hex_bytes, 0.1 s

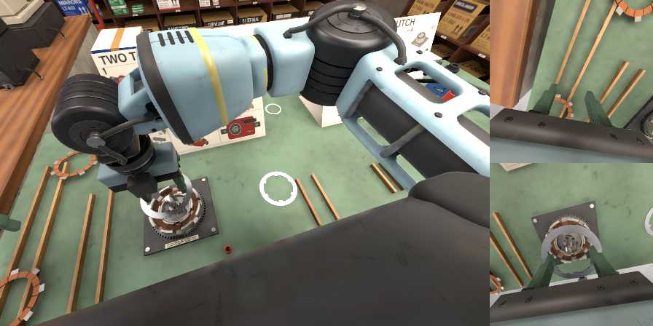R -170 353 161, 1 100 -1, 96 -1 28, 64. L -512 382 84, -1 100 0, 90 1 44, 54. Base. Camera 480, 0 83 55, 100 0 0

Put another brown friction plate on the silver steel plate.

7FF7F28048058057F863A6F87A3839800800800831800800800
